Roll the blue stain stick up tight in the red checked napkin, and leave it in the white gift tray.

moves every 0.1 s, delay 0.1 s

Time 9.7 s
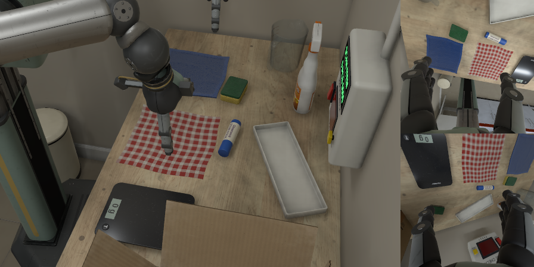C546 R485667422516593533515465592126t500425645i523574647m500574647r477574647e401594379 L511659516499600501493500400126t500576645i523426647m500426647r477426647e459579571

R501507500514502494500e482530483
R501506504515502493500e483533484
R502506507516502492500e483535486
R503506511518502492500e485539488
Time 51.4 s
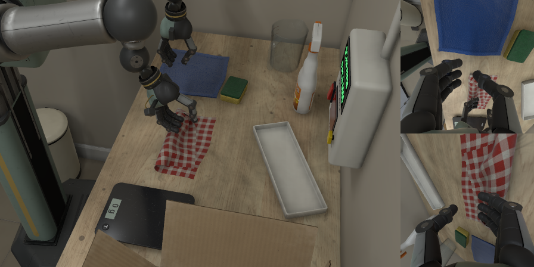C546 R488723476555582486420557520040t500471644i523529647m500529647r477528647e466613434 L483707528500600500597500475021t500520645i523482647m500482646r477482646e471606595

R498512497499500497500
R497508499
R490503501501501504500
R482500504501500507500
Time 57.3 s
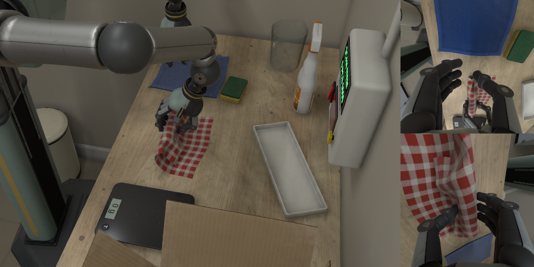C546 R479727476460591510412459523031t500476644i523524646m500524646r477525646e463621421 L483707528500600500597500475021t500520645i523482647m500482646r477482646e471606595

R503505499
R505510498500500501500
R505512498
R504512499
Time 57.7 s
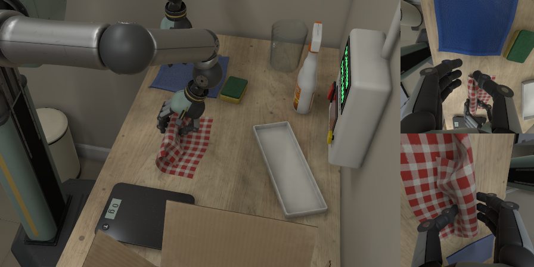C546 R481729476460591510412458523031t500476644i523524646m500524646r477525646e464622422 L483707528500600500597500475021t500520645i523482647m500482646r477482646e471606595

R502510499
R499508500
R494504501500500499500
R489501503500500498500
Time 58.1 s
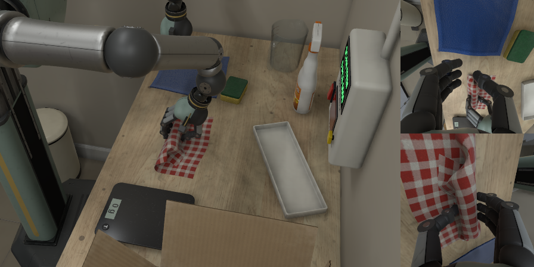C546 R482734476459591510412458523031t500476644i523524646m500524646r477525646e465626424 L483707528500600500597500475021t500520645i523482647m500482646r477482646e471606595

R487500503
R487499503
R488499503
R487499503e499499498
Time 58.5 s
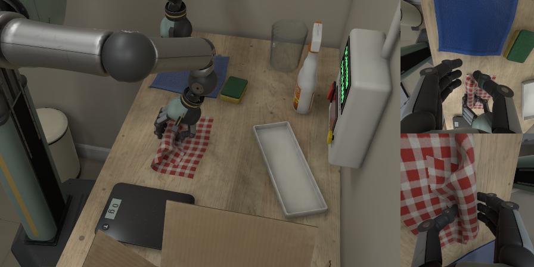C546 R477735477461591510411460523031t500476644i523524646m500524646r477525646e464626421 L483707528500600500597500475021t500520645i523482647m500482646r477482646e471606595

R487499503e499498499
R488499503500500499500
R489501502498500494500
R491502502497500488500
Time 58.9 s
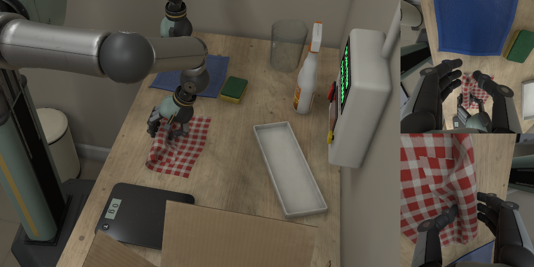C546 R472735478461592510411460523031t500476644i523524646m500524646r477525646e464626420 L483707528500600500597500475021t500520645i523482647m500482646r477482646e471607595

R494501502497500486500
R496501501497500488500
R498500500498500493500
hold
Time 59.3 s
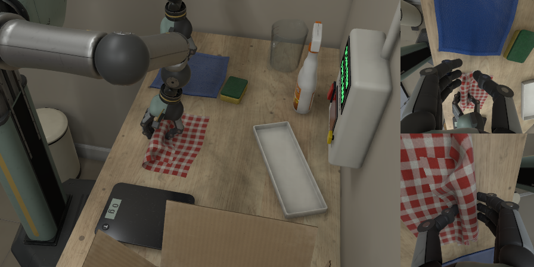C546 R470736479479598505406478524031t500476644i523524646m500524646r477525646e462624417 L483707528500600500597500475021t500520645i523482647m500482646r477482646e471607595

hold
R499500500
hold
hold
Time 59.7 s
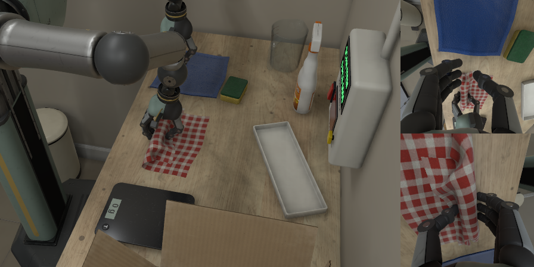C546 R470736479481598505405480524031t500476644i523524646m500524646r477525646e462624417 L483707528500600500597500475021t500520645i523482647m500482646r477482646e471607595

hold
R498500500
hold
hold
